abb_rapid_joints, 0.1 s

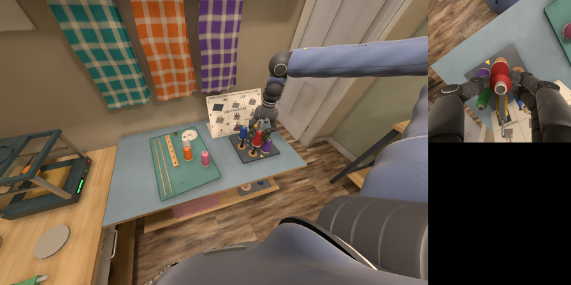R joints 120 67 -126 120 -78 6 87, 609 -460 214, 0 0 -100, 59 81 0, 35, tips 0 -29 176, 15 28 178, -15 28 178. Torso joints 778. Base. Camera 131 -34 764, 65 -21 -73, -31 -95 0
MoveAbsJ [120.2,66.6,-125.5,120.3,-78.1,5.9,86.9], vmax, fine, tool0;
g_MoveTo 34.8;
Set_thumb [0.0,-29.3,176.4];
Set_index [15.2,27.9,178.2];
Set_middle [-15.2,28.2,177.9];
Set_torso [778.3];
Set_base [0.0,0.0,0.0];

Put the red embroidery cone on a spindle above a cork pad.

MoveAbsJ [119.8,66.6,-125.5,120.3,-77.8,5.5,86.9], vmax, fine, tool0;
g_MoveTo 19.4;
Set_thumb [0.0,-21.7,174.4];
Set_index [15.2,22.4,176.6];
Set_middle [-15.2,23.7,176.8];
